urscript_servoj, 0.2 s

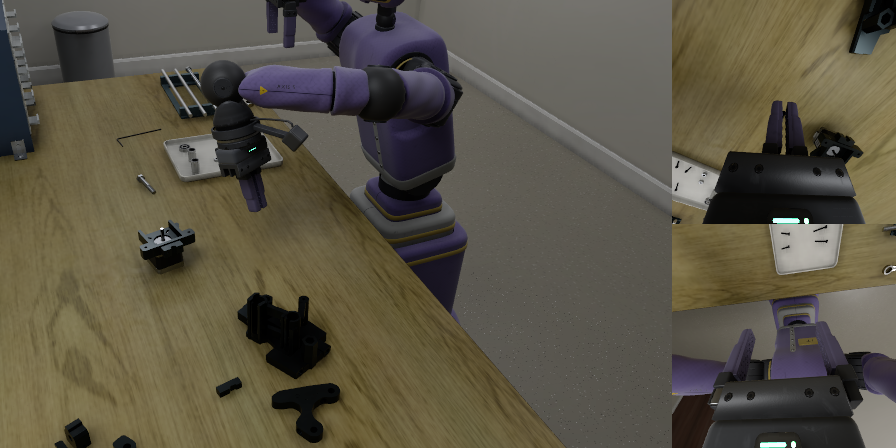R joints 145 4 -76 70 -54 116 -101, 326 31 255, 0 0 -100, 0 -100 0, 68. L joints 132 38 -116 61 99 -107 -43, 462 291 97, -16 28 -95, 87 50 0, 4. Torso joints 127. Camera 730 1056 621, -38 -73 -57, -90 43 6
servoj([2.5340, 0.0769, -1.3340, 1.2179, -0.9480, 2.0195, -1.7657]) # right
rq_move(0) # right
servoj([2.2996, 0.6566, -2.0188, 1.0700, 1.7347, -1.8652, -0.7436]) # left
rq_move(240) # left
set_torso([0.127])

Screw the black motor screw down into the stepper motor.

servoj([2.2997, 0.6119, -2.0104, 1.0845, 1.6513, -1.8427, -0.9711]) # left
rq_move(255) # left
